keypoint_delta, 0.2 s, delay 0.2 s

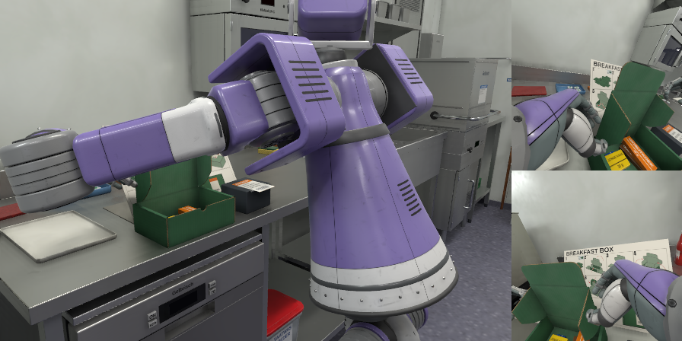R -123 214 1175, -54 69 -48, -71 -8 69, 30, tips 15 25 124, 21 69 125, 4 70 125, -12 69 122. L -314 283 963, 57 64 52, 62 9 -78, 31, tips 15 -23 124, 21 -70 125, 4 -70 125, -13 -70 122. Base. Camera 1344, 0 26 97, 100 -1 0

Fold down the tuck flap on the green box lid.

R462408420506540563517530553t500507500i500495500m500498501r500499500 L528492493472535473500527470t500498500i500502501m500501500r500501500 B500500500
